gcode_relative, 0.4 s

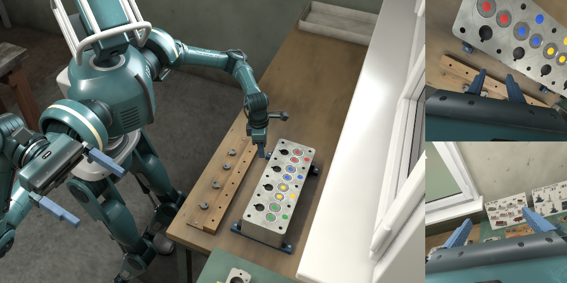R 344 -451 588, 96 -5 -27, -6 -100 -2, 110. L 476 195 146, 19 2 -98, 28 -96 3, 44. Base. Camera 688 -745 1142, -28 64 -71, 91 42 2

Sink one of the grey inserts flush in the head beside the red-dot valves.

T2 G91 G1 X-81.8 Y34.2 Z-8.1 A-0.8 B4.8 C24.2 S43.8
